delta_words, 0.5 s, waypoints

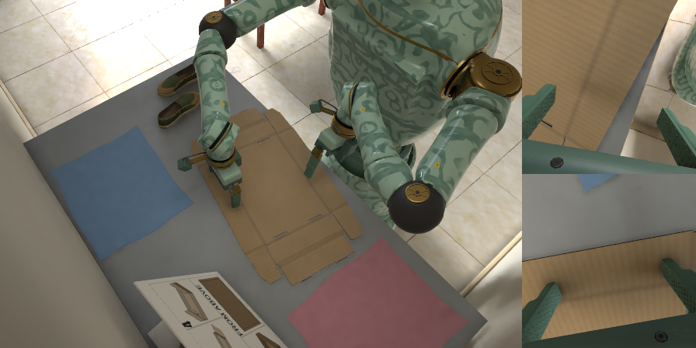R -76 911 527, 0 100 0, -51 0 86, 110. L 179 882 573, -23 96 -19, 74 29 60, 110. Base. Camera 926, 2 85 52, 100 -2 0

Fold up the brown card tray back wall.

R right 9 down 8 away 5 tipaway 1 ccw 5 open 1 L right 0 B500500500
